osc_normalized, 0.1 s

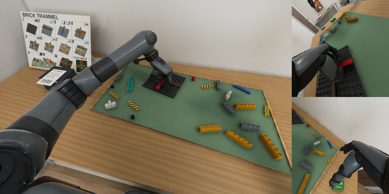R 483 -403 210, 0 0 -100, 100 0 0, 96, tips 17 -13 122, 29 106 123, 6 107 125, -18 107 121. L 617 61 31, 1 0 -100, 9 100 0, 3, tips 17 -31 108, 25 -57 109, 6 -44 71, -13 -41 63. Base. Camera 128 19 456, 66 17 -73, 24 -97 0

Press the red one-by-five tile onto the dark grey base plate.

[0.000, 0.000, 0.000, 0.000, 0.000, 0.000, -1.00, 0.000, 0.000, 0.000, 0.000, 0.000, 0.000, 0.000, 0.000, 0.000, 0.000, 0.000, 0.000, 0.000, 0.000, 0.000, -0.001, -0.001, -0.008, 1.00, 0.000, 0.000, 0.000, 0.000, 0.000, 0.000, 0.000, 0.000, 0.000, 0.000, 0.000, 0.000, 0.000, 0.000, 0.000]
